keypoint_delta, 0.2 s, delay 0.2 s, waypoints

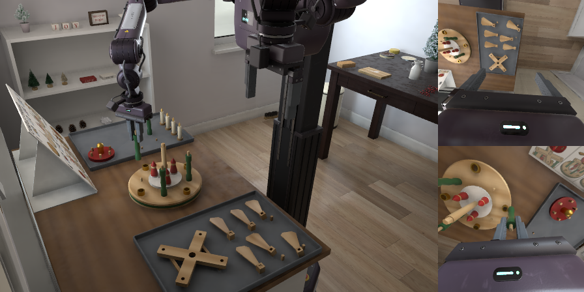R -260 596 1084, 0 100 0, -91 0 41, 19. L 105 293 687, 0 100 0, 56 0 -83, 110. Base. Camera 747, 1 50 87, 100 -2 0

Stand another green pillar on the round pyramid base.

R518497434482500507516500492 L500500501500500499500500499 B501500500
